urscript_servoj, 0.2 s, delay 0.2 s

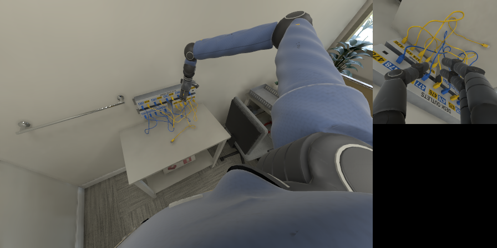R joints 101 51 -117 97 -62 -2 6, 837 -393 284, 19 3 -98, -62 78 -10, 26, tips 0 -25 177, 15 25 178, -15 23 178. Torso joints 893. Base. Head -27 51. Camera 123 -43 922, 56 -28 -78, -45 -89 0
servoj([1.7680, 0.8870, -2.0459, 1.6890, -1.0799, -0.0384, 0.1057])
rq_move(211)
set_thumb([0.000, -0.025, 0.177])
set_index([0.015, 0.025, 0.178])
set_middle([-0.015, 0.023, 0.178])
set_torso([0.893])
set_base([0.000, 0.000, 0.0000])
set_head([-0.4697, 0.8895])

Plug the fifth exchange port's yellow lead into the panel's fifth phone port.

servoj([1.7543, 0.8316, -2.0960, 1.7890, -1.0463, -0.0006, -0.2675])
rq_move(214)
set_index([0.015, 0.023, 0.178])
set_middle([-0.015, 0.023, 0.179])
